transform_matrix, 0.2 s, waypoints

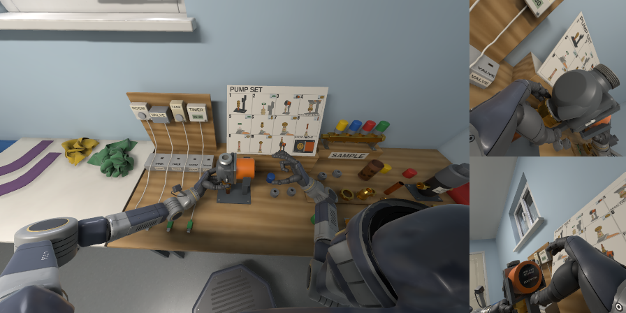R 422 -263 201, 27 96 0, 68 -19 71, 89, tips 15 -5 124, 24 99 125, 6 98 126, -10 40 66, -21 39 59. L 473 -76 134, -18 -98 0, -98 18 0, 60, tips 15 -10 124, 24 -84 126, 6 -85 126, -10 -40 66, -22 -39 60. Base. Head -14 49. Camera 110 -19 693, 64 -16 -75, -25 -97 0
right matrix: -0.682 0.681 0.267 0.422 0.187 -0.190 0.964 -0.263 0.707 0.707 0.002 0.201; gripper: 0.089; thumb: 0.015 -0.005 0.124; index: 0.024 0.099 0.125; middle: 0.006 0.098 0.126; ring: -0.010 0.040 0.066; little: -0.021 0.039 0.059
left matrix: -0.004 -0.984 -0.179 0.473 -0.001 0.179 -0.984 -0.076 1.000 -0.004 -0.002 0.134; gripper: 0.060; thumb: 0.015 -0.010 0.124; index: 0.024 -0.084 0.126; middle: 0.006 -0.085 0.126; ring: -0.010 -0.040 0.066; little: -0.022 -0.039 0.060
base: 0.000 0.000 0.000
head: -0.250 0.851

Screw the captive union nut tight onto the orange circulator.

right matrix: -0.682 0.681 0.266 0.422 0.187 -0.190 0.964 -0.264 0.707 0.707 0.003 0.201; gripper: 0.088; index: 0.024 0.098 0.125
left matrix: 0.000 -0.911 -0.412 0.475 0.008 0.412 -0.911 -0.076 1.000 -0.003 0.007 0.137; middle: 0.006 -0.084 0.126; little: -0.021 -0.039 0.059
